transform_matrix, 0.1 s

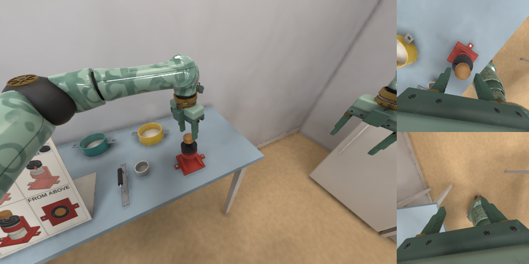R 488 -435 222, 0 1 -100, -83 -56 -1, 82. L 542 65 177, 1 -1 -100, -64 -76 0, 54. Base. Head 4 41. Camera 171 4 509, 75 5 -66, 6 -100 0
right matrix: 0.559 -0.829 0.004 0.488 -0.829 -0.559 0.006 -0.435 -0.003 -0.006 -1.000 0.222; gripper: 0.082
left matrix: 0.765 -0.644 0.008 0.542 -0.644 -0.765 -0.011 0.065 0.013 0.003 -1.000 0.177; gripper: 0.054
base: 0.000 0.000 0.000
head: 0.064 0.724

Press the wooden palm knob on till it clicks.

left matrix: 0.765 -0.644 -0.002 0.541 -0.644 -0.765 0.001 0.065 -0.002 0.000 -1.000 0.179
